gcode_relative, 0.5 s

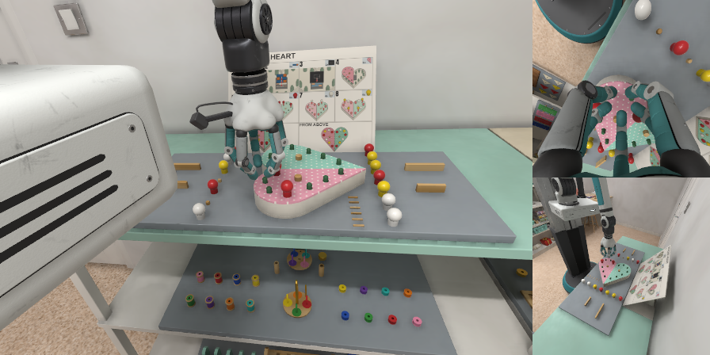R 473 19 912, 0 0 -100, 100 0 0, 32, tips 0 -24 147, 22 -7 146, 14 20 146, -13 20 146, -22 -8 146. Base. Camera 58 -228 1179, 75 42 -52, 45 -89 -8

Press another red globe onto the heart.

G91 G1 X2.6 Y106.8 Z-2.3 A0.0 B0.0 C0.0 S32.4
